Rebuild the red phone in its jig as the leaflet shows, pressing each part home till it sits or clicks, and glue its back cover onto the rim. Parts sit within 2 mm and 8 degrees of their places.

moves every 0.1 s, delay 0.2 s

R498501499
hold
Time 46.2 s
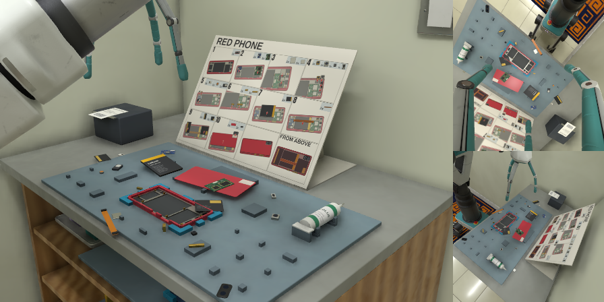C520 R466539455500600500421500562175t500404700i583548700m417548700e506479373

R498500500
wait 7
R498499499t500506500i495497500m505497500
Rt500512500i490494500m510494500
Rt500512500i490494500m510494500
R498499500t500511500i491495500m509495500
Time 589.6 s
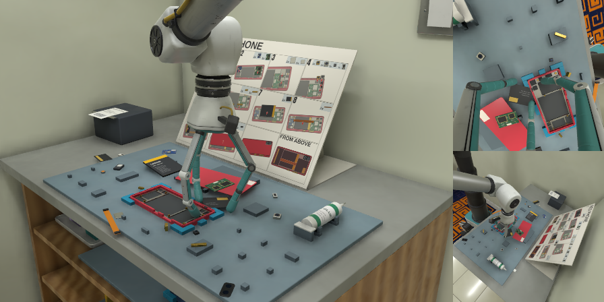C520 R495598438496600495401497511060t500465698i532519698m472524698e516478364

hold
hold
hold
hold
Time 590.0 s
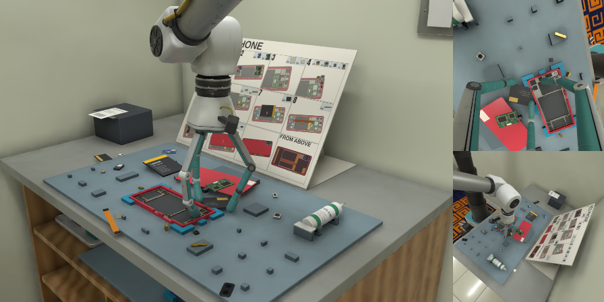C520 R495598438496600495401497511060t500465698i532519698m472524698e516478364

hold
hold
hold
hold
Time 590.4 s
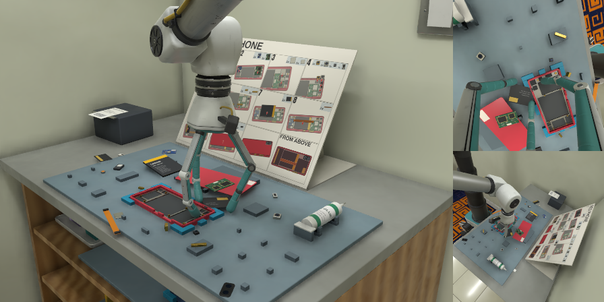C520 R495598438496600495401497511060t500465698i532519698m472524698e516478364

hold
hold
hold
hold
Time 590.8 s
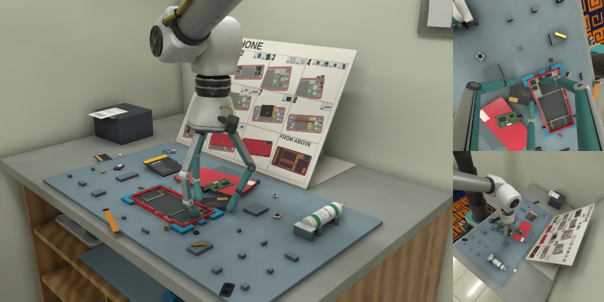C520 R495598438496600495401497511060t500465698i532519698m472524698e516478364

hold
hold
hold
hold
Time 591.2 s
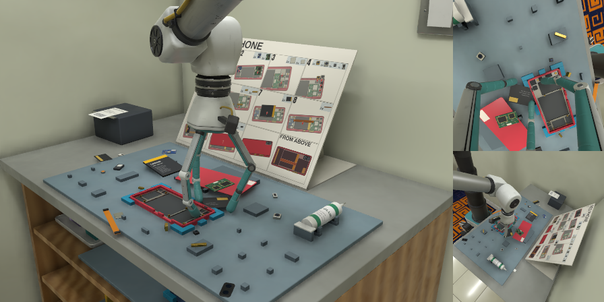C520 R495598438496600495401497511060t500465698i532519698m472524698e516478364

hold
hold
R501510503
hold
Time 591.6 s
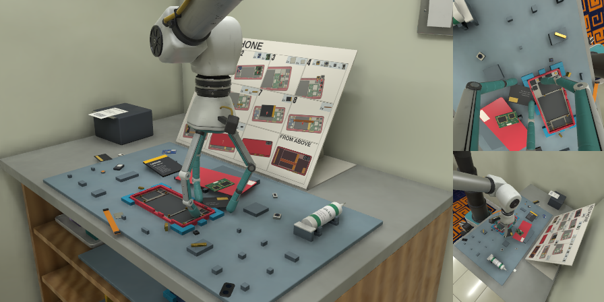C520 R495598438496600495401497511060t500465698i532519698m472524698e516478364

hold
hold
hold
hold
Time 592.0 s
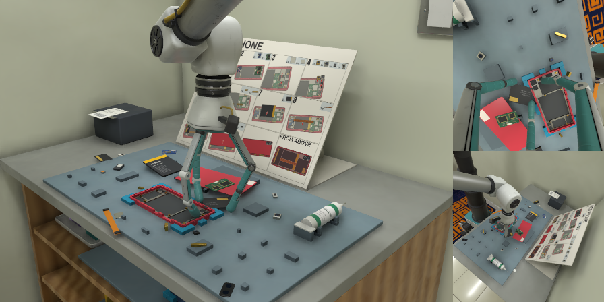C520 R495598438496600495401497511061t500465698i533519698m473524698e516478364

hold
hold
hold
hold
